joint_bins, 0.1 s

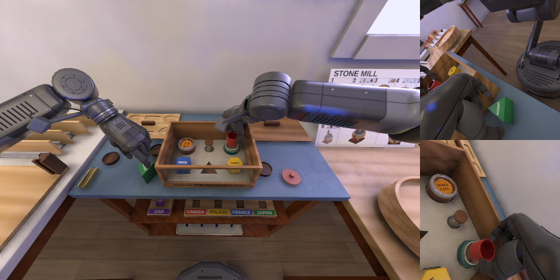R joints 120 36 -96 111 70 -70 48, 548 -81 100, 8 -15 -99, 88 48 0, 21, tips 15 22 124, 15 72 125, 6 45 63, -10 43 56, -22 42 51. L joints 103 56 -78 98 127 -90 -71, 452 214 88, 0 0 -100, 45 89 0, 38, tips 15 -10 124, 15 -84 125, 7 -44 74, -10 -40 66, -22 -39 60. Torso joints 138. Base. Head 0 32. Camera 202 1 432, 70 0 -72, 0 -100 0

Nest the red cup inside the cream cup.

127 128 128 129 127 128 129 16 128 128 128 128 128 128 128 128 128 128 128 128 128 128 128 128 128 128 128 128 128 128 102 128 128 128 128 128 128 128 128 128 128 128 128 128 128 128 128 128 128 128 128 128
